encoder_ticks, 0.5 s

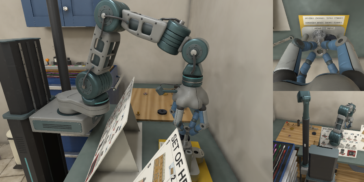R joints 27 -8 16 101 0 63 -64, 565 -202 970, 0 0 -100, 71 70 0, 30, tips 0 -18 157, 22 0 155, 0 31 157, -23 0 154. Torso joints 573. Base. Camera 447 -700 1292, -10 93 -36, 99 11 0
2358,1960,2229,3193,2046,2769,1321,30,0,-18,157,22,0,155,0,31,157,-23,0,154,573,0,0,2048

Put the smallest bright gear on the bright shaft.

2361,1959,2257,3234,2046,2700,1318,15,0,-7,151,10,2,149,0,8,146,-12,2,150,573,0,0,2048
